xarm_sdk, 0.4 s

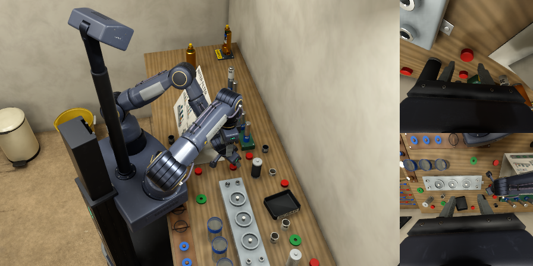R 263 -301 394, 0 0 -100, 35 94 0, 52. L 429 -162 50, 40 3 -92, -9 100 0, 56. Base. Camera -314 -979 1416, 39 56 -73, 81 -58 -2
right.set_servo_cartesian([262.6, -301.1, 393.7, 179.9, 0.0, 159.2])
right.set_gripper_position(404)
left.set_servo_cartesian([429.2, -162.4, 50.4, -180.0, 23.8, -175.0])
left.set_gripper_position(430)
base.move(0.0, 0.0, 0.0)

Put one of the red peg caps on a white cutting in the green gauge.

right.set_servo_cartesian([262.7, -301.0, 393.9, 179.9, 0.0, 159.2])
left.set_servo_cartesian([429.4, -162.8, 20.6, -179.9, 24.0, -175.1])
left.set_gripper_position(121)
